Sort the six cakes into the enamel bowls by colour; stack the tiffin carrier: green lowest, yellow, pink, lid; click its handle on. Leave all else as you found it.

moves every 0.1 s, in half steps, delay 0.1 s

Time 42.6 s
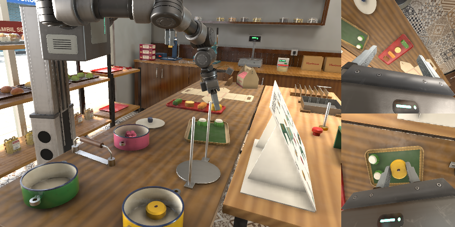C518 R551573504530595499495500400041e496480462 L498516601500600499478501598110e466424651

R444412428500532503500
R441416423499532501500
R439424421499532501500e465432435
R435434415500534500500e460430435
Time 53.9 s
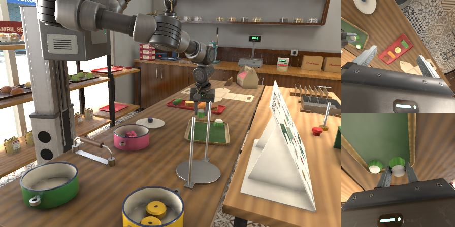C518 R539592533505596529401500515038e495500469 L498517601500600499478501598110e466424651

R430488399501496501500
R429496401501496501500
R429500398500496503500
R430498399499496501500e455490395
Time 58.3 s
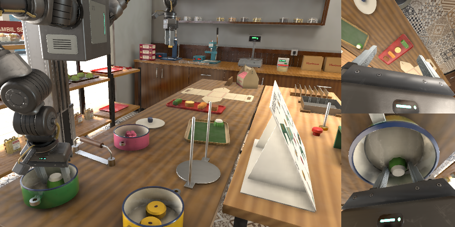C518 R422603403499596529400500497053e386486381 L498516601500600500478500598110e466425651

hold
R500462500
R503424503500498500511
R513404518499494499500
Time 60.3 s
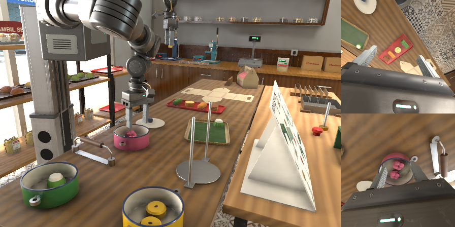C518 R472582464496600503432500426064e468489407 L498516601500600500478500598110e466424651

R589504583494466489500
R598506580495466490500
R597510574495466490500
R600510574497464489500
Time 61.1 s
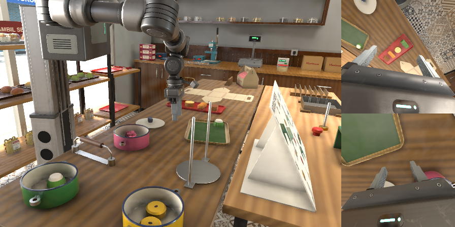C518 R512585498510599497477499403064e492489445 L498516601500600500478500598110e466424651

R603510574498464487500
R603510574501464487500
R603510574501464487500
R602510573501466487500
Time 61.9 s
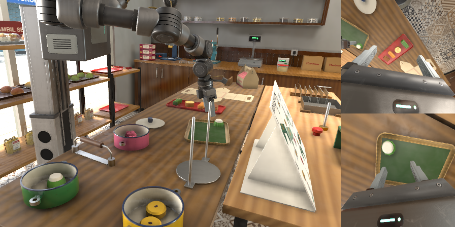C518 R549588526523597505522500402064e496494481 L498516601500600500478500598110e466424651

R564506546503478491500
R539504526503486494500
R516500509
hold
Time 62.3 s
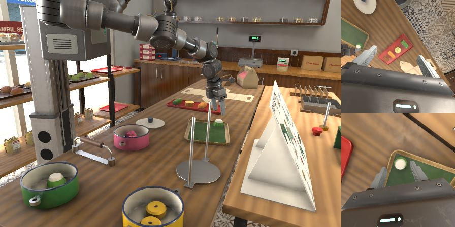C518 R562589536526596511537500407064e492500500 L498516601500600499478501598110e466424651

hold
hold
hold
R501526499
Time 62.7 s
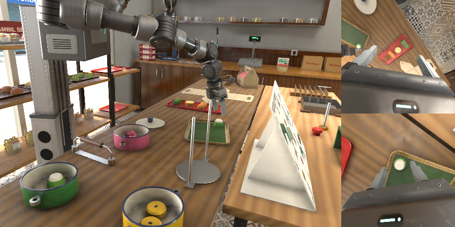C518 R562589535527596511537500407064e492500500 L498516601500600500478500598110e466424651

R503550497499502499500
R500562497e469566548
R501550499e469558539
R501538499e477544522
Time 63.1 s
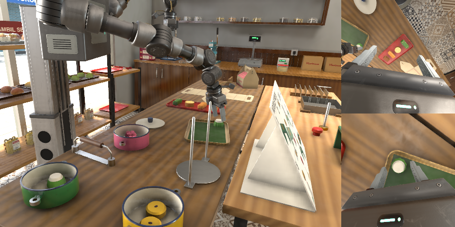C518 R562598535527596510536500407064e488508506 L498516601500600500478500598110e466424651

R501526501e484530515
Re492516506
R500506500
hold
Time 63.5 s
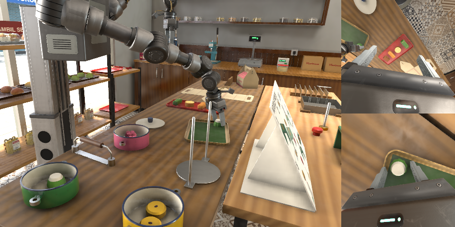C518 R562603535527596510536500407064e485515509 L498516601500600500478500598110e466425651

R499500499500500500476
hold
hold
R500500500
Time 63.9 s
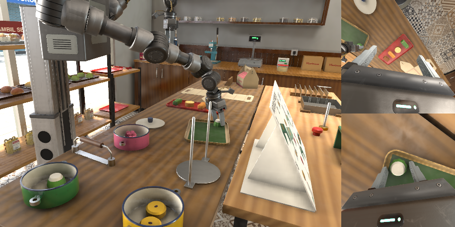C518 R562603535527596510536500407058e485514509 L498516601500600499478500598110e466425651

hold
R500500500500500500497
hold
hold
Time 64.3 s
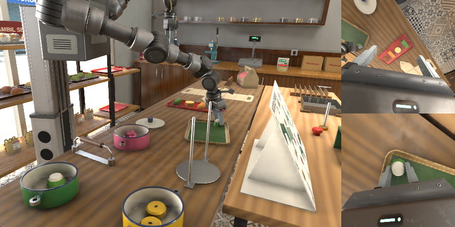C518 R562603535527596510536500407037e485515509 L498516601500600499478500598110e466425651

hold
hold
R500500500500500500497
R500498500e505492494
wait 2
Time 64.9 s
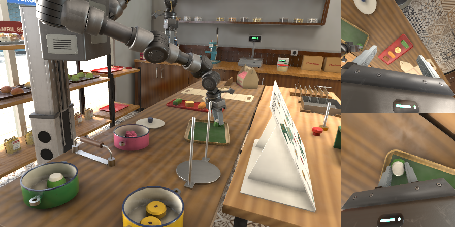C518 R562602535527596510536500407035e485514509 L498516601500600499478500598110e466425651

hold
hold
R497470497e527450465
R496440493e545416438
R486418476500506500500e550404399
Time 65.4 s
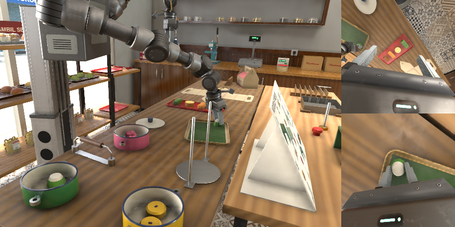C518 R562602535527596510536500407035e487511507 L498516601500600499478501598110e466425651

R467428456501514501500e541420377
R452436434501522501500e531430362
R439454416500528500500e518444366
R430474405500530500500
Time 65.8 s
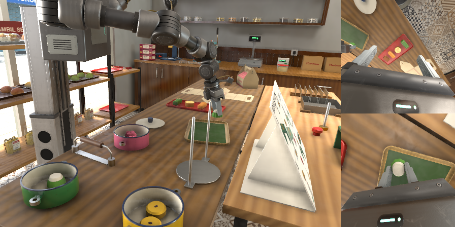C518 R557587528528596508529500404035e496494485 L498516601500600499478501598110e466425651

R427488399500532500500
R426494398501534501500
R426498398500534503500
R427498399500534503500
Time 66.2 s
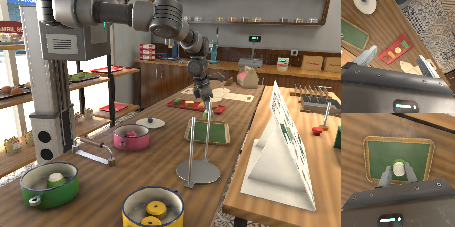C518 R544583509530595502508500400035e496489460 L498516601500600499478501598110e466425651

R426498398500534503500
R426498398499534501500e473488412
R424498396499534501500
R424498399499534501500
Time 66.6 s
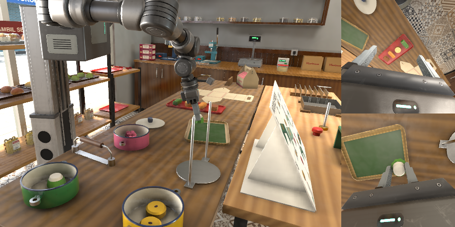C518 R530583489530595496486500401035e491488442 L498516601500600499478501598110e466425651

R426498398501532501500
R427498399500532500500e459482424
R426496398499532501500
R426496403499534501500
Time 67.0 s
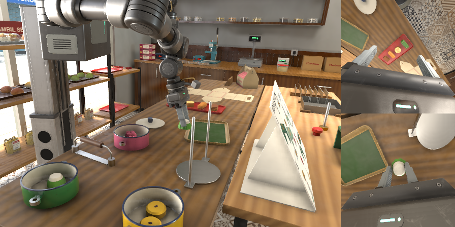C518 R517582472528595491467501406035e483486425 L498516601500600499478501598110e466425651

R426496403500534503500
R427498402500532500500
R427498399500532500500
R427498399500532500500e424494426
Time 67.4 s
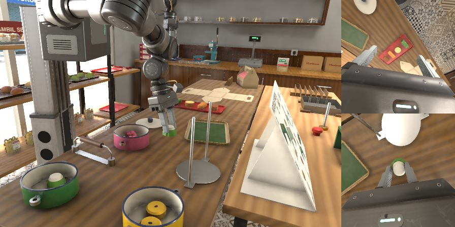C518 R501581450525596484444501417035e472484410 L498516601500600499478501598110e466425651

R426498401499532501500e417492431 Le500494494
R426500403499532501500e411496434
R426500403499532501500e397506434 Le504492496
R422506402500534500500
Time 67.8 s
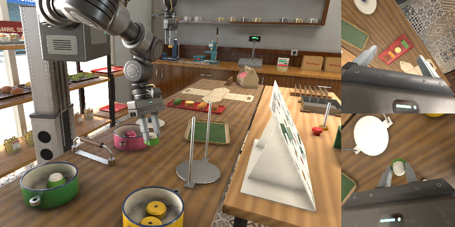C518 R487581431521596479428500431035e455484396 L498516601500600500478500598110e466423651

R419506408500534500500
R411500414500534500500
R403504423499532501500
R399504433500532500500
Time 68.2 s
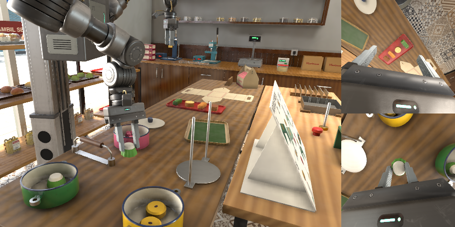C518 R471582413515596475414501449035e432486385 L498516601500600500478500598110e465424651

R395504437500532500500
R392504443500532500500
R391504447499532501500
R391504450499532501500
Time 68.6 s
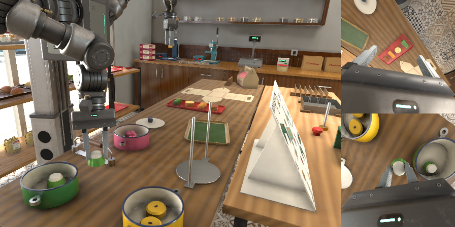C518 R450583400510596473405501469035e407487380 L498516601500600499478500598110e466424651

R396504453500530500500e382488513
R408502458500528500500e396486518
R419502463499524501500
R445502476500516500500
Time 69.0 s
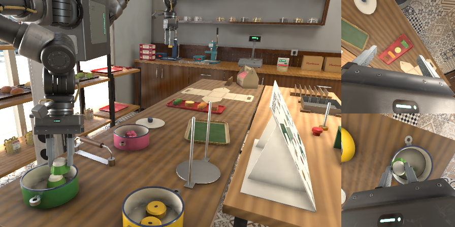C518 R430584391503596471401500489035e383486382 L497516601500600499478500598110e466424651

R473502488
R493500496500502500500
hold
hold
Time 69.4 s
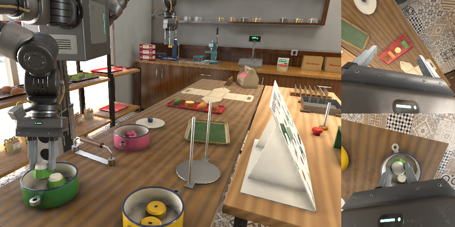C518 R423584387501596471400500496035e375485384 L497516601500600500478500598110e466424651

hold
R500532503500502500500
R500564503500504500500
R499580501e563500485
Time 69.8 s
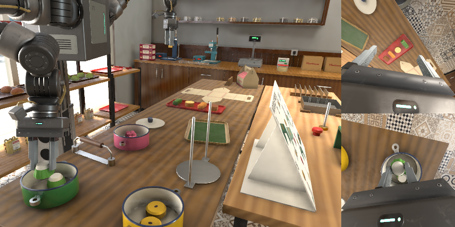C518 R423585388501596471400500497035e376485384 L497516601500600500478500598110e466424651

R500570500e565496486
R499552501e552498491
R499534501500500500518
R499514501
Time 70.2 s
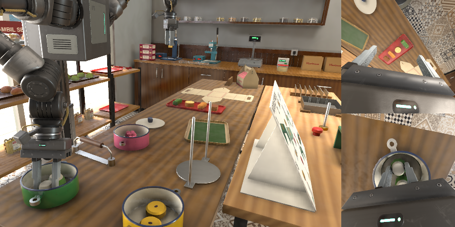C518 R423600388500596471400500499035e388486381 L498516601500600500478500598110e466424651

hold
hold
hold
hold
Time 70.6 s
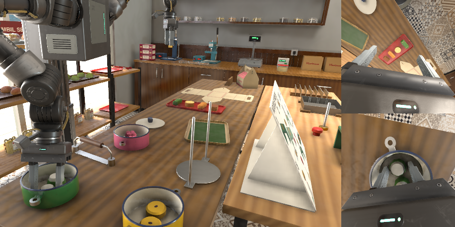C518 R422601388500596471400500499053e390486381 L497516601500600500478500598110e466424651

R501470501
R506442503504500498468
R516424509514500500500
R526428516524498501500
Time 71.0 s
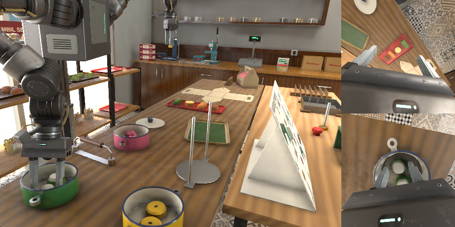C518 R423598388500596471400500499053e386485381 L498516601500600500478500598110e466424651

R550448525530498500500
R568474530531498502500
R575496531528498502500
R563506526523498502500
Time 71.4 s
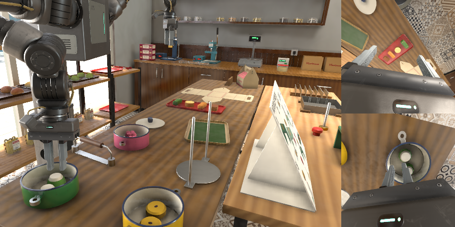C518 R431586392501599489400500497021e384483382 L497516601500600499478501598110e466424651

R537504516
R512500508506500500500
hold
R497500500
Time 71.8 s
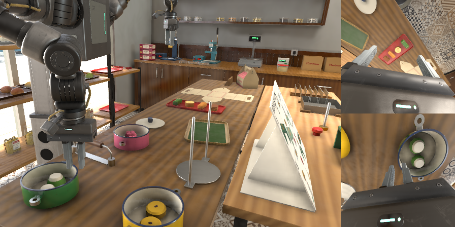C518 R440587396500600500400500497021e391484381 L498516601500600500478500598110e466424651

hold
R499516499
R496544499
R496562499
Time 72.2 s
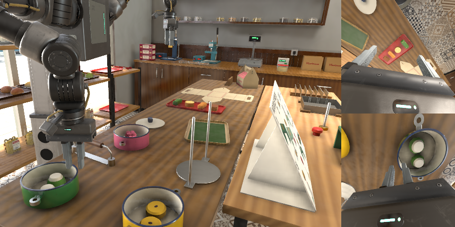C518 R440587396500600500400500497021e391484381 L498516601500600500478500598110e466424651

R497564497
R500550500
R500538500
R500520500
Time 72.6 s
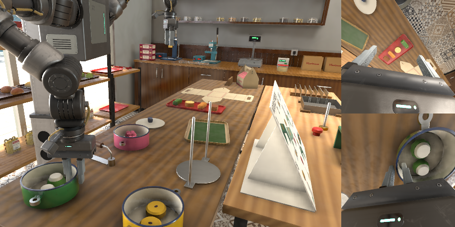C518 R439598396500600500400500497021e397487380 L498516601500600500478500598110e466424651

R500508500
hold
hold
R500500500500500500479
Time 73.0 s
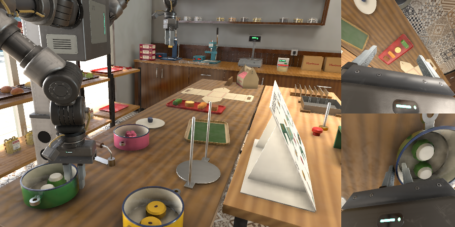C518 R439602396500600500400500497021e399488380 L498516601500600500478500598110e466424651

hold
hold
hold
hold
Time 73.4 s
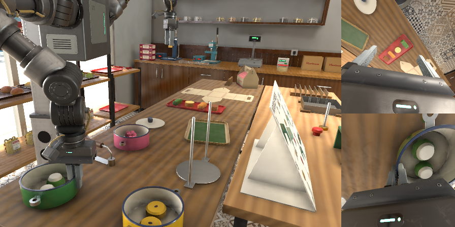C518 R439602396500600500400500497005e399488380 L498516601500600500478500598110e466424651

hold
R501462501
R506424503
R521396506500504500500
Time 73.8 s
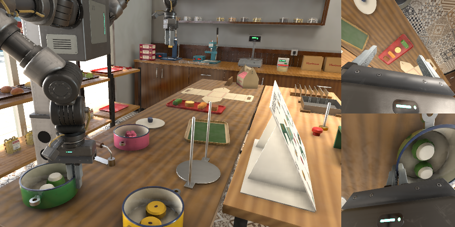C518 R439600396500600500400500497005e398487380 L498516601500600500478500598110e466424651

R543396513500508500500
R566398518499510501500
R581408521499512501500
R591418522500512503500
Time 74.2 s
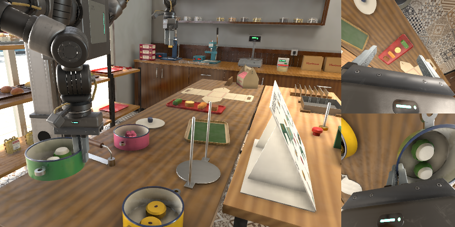C518 R446580398501600500400501501005e395484380 L497516601500600500478500598110e466424651

R593428524501512501500
R570450519500508500500
R543468513500506500500e545488504 Le500502500
R523480508500504500500e528484505
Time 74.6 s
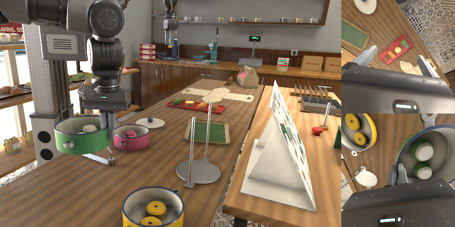C518 R462567401500600500400500508005e409485380 L498516601500600500478500598110e466424651

R524476503500504500500e527480503
R526476505499504501500e531478505 Le501498499
R524482506e530482506
R526480508500504503500e527480503
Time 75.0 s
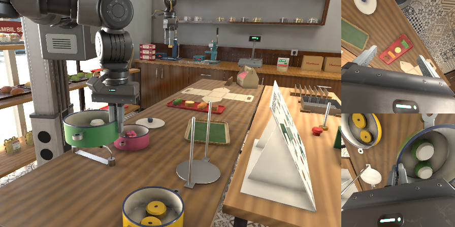C518 R468563403501600500401501511005e414482381 L497516601500600500478500598110e466424651

R530476509e530480503
R550458514501508501500e550464511
R577442520500510500500e576448521
R599432526499512501500e593426532
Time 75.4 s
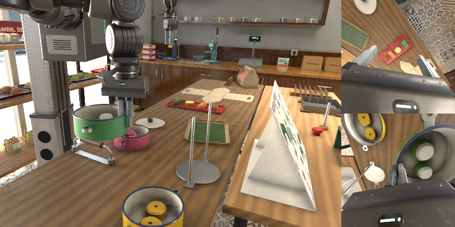C518 R473559404500600500401500513005e420478382 L498516601500600500478500598110e465424651

R604436529499512501500e599424543
R608442527499512501500e598432550
R608450527500512500500e595446556
R610460529500512500500e597448566
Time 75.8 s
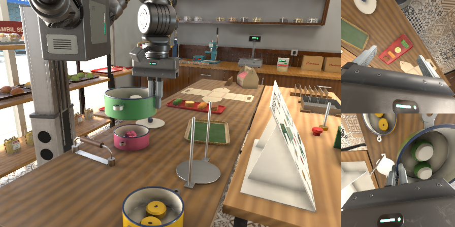C518 R492547409500600500402500522005e439464390 L498516601500600500478500598110e466424651

R613468529500514500500e597456574
R617478530500514500500e602472581
R619488531500512500500e602492587
R614496530500512500500e598504591
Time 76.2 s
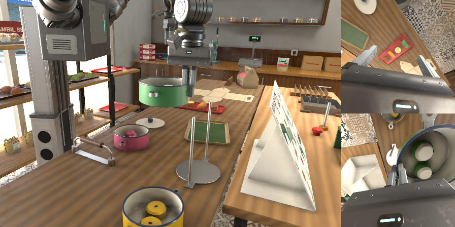C518 R516540415500600500405500532005e458456404 L497516601500600500478500598110e466424651

R604504526500510500500e592518594
R587514521500510500500e577522588
R563522515500508500500e559526572
R533516509e531520540
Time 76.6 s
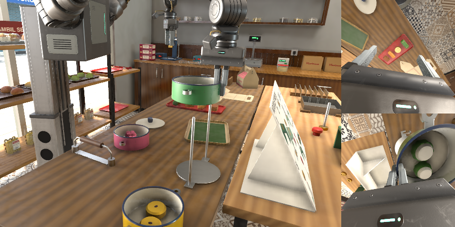C518 R538540420500600500408500538005e476458422 L498516601500600500478500598110e466424651

hold
hold
hold
hold
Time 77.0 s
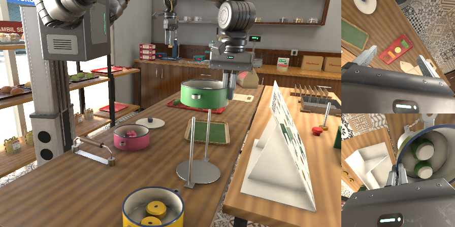C518 R542543421501600500408500540005e480461427 L498516601500600500478500598110e465424651

hold
hold
R497498500
hold
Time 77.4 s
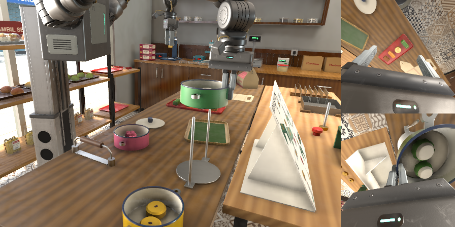C518 R542543421501600500408501540005e480461427 L498516601500600500478500598110e465424651

hold
hold
hold
R500526503
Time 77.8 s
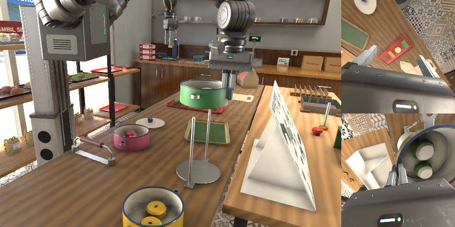C518 R542543421500600500408500540005e480461427 L498516601500600500478500598110e466424651

R500552503
R499568501500500503500
R499562501
R499550501
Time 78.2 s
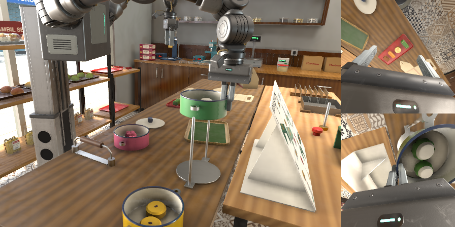C518 R542553421500600500409500540005e481466426 L498516601500600500478500598110e465424651

R499534501
R499514501
hold
R499498501
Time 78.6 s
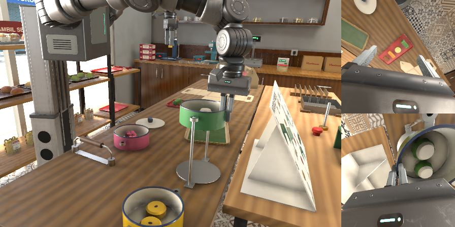C518 R542559421500600500409500540005e483471426 L498516601500600500478500598110e466424651

hold
hold
R499534501
R499574501
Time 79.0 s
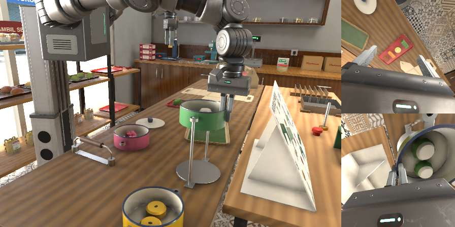C518 R542559421500600500409500540005e482471426 L498516601500600500478500598110e466424651

R499610501
R500618500
R499616499
R499604499
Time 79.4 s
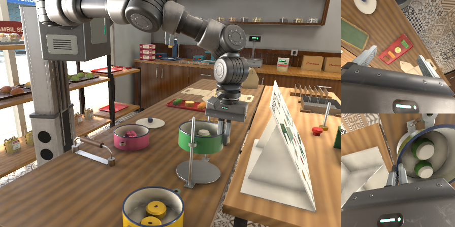C518 R542580421500600500409499540005e485484428 L498516601500600500478500598110e465424651

R499588501
R499572501
R499550501
R499534501500500500516
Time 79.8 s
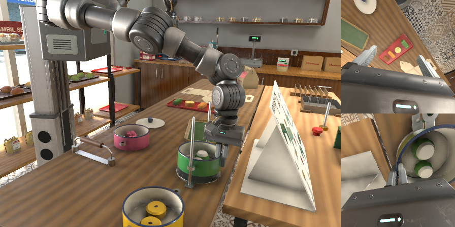C518 R542597421500600500409500540005e486499434 L498516601500600500478500598110e465424651

R497516500
hold
hold
R501500501
